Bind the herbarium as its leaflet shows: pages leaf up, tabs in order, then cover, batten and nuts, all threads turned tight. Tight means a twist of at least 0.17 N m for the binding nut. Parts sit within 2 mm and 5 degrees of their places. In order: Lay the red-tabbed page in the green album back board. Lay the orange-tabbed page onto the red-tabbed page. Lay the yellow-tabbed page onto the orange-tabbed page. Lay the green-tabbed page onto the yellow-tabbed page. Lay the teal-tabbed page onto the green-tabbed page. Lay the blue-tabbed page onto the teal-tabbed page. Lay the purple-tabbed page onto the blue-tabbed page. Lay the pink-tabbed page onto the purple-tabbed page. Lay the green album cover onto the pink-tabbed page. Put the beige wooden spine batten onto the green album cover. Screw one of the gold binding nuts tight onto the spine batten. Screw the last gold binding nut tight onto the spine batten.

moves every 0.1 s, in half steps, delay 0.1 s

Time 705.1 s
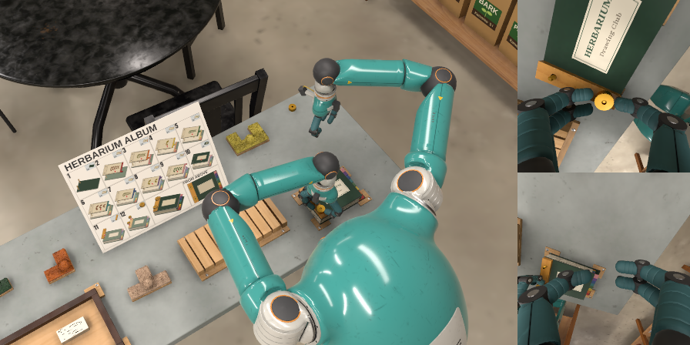C557 R532870528500600500554500584030t500476629i512523630m488523630e606819522 L529897473499600503582502442026t500522629i512479631m488479631e463832437

hold
L502502500498500500500
L502504500494500498500t500495500i500504500m500504500
L502504500i500505500m500505500
Lt500495500i500505500m500505500
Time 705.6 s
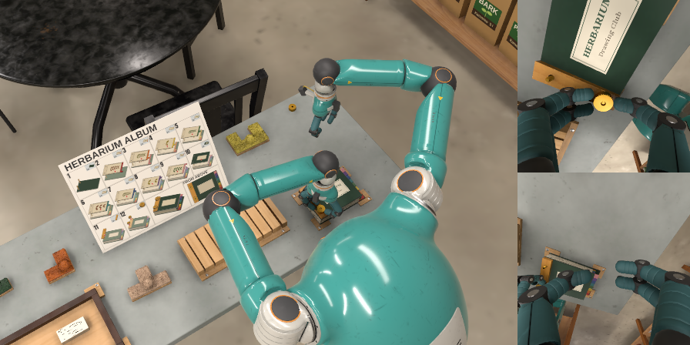C557 R532870528500600500554500584030t500476629i512523630m488523630e606819522 L530897473500600500582500442022t500520629i512481631m488480631e463833437

Lt500502500i500505500m500505500
Li500505500m500500499
Lt500501499i500500499m500501499
Lt500492496i500505497m500506497
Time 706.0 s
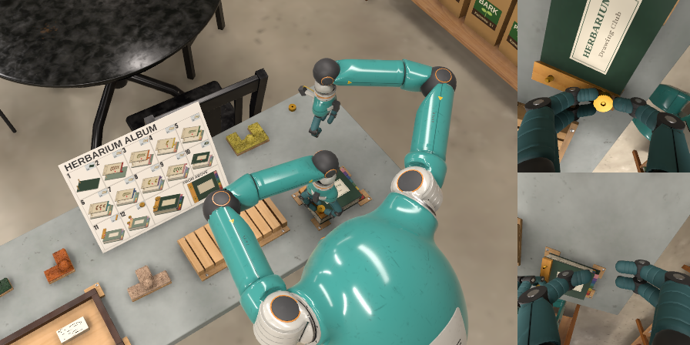C557 R532870528500600500554500584030t500476629i512523630m488523630e606819522 L530898473500600500582500442019t500521630i512485631m488483631e463833437

L500500500t500486492i500509494m500511494
Lt500488494i500509495m500510495
Lt500488493i500510494m500512494
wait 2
L500500500500514500500
L500500500500526500500
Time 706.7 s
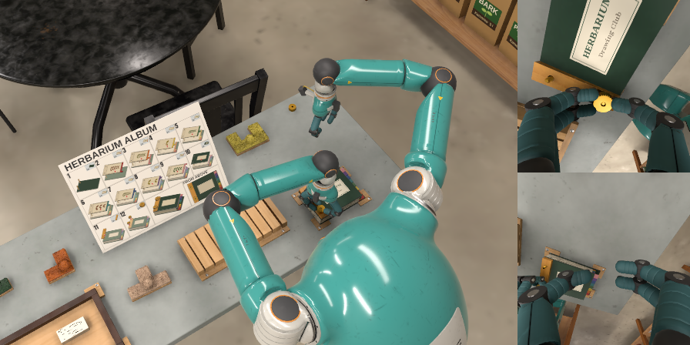C557 R532870528500600500554500584030t500476629i512523630m488523630e606819522 L530898473500600500582500442016t500518628i512486630m488483630e463833437

L500500500500528500500t500486492i500511494m500514493
L500500500500530500500t500484491i500513493m500515492
L500500500500530500500t500483489i500514492m500517490
L500500500500528498500
